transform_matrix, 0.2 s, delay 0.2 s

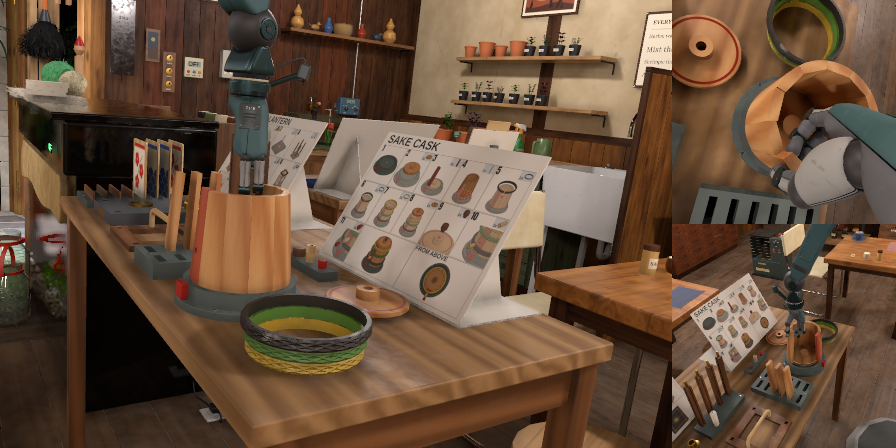R 489 305 181, 11 59 -80, -15 -79 -60, 5, tips 19 54 118, 23 73 99, 5 75 104. Base. Camera 360 -691 323, 26 94 -20, 96 -25 9
matrix: 0.983 -0.149 0.110 0.489 -0.185 -0.786 0.591 0.305 -0.001 -0.601 -0.799 0.181; gripper: 0.005; thumb: 0.019 0.054 0.118; index: 0.023 0.073 0.099; middle: 0.005 0.075 0.104
base: 0.000 0.000 0.000

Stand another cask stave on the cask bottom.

matrix: 0.983 -0.149 0.111 0.489 -0.186 -0.785 0.591 0.306 0.000 -0.601 -0.799 0.157; gripper: 0.000; thumb: 0.020 0.061 0.114; index: 0.023 0.072 0.099; middle: 0.005 0.074 0.104
